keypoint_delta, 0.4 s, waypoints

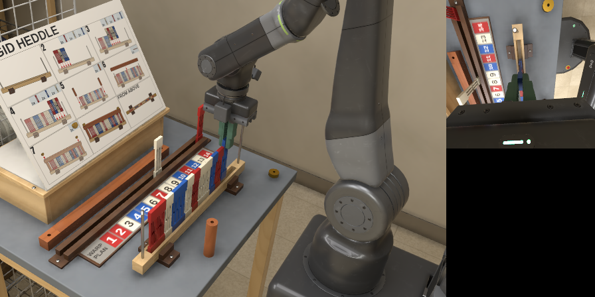R 68 650 948, 0 100 0, 86 0 -51, 7. Base. Camera 801, 5 58 81, 100 -9 0

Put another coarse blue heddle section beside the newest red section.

R499514499505501496493501502 B500500500
